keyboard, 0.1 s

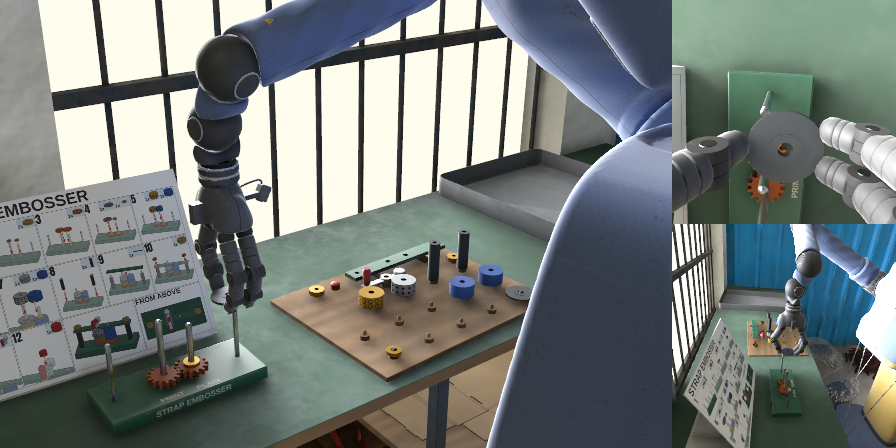R -169 601 1135, 2 100 -1, 58 -1 -81, 48, tips 0 -37 176, 15 34 178, -15 34 178. Camera 1581, 0 40 92, 100 0 0

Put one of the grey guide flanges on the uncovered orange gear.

> a23 r7 s11 x15
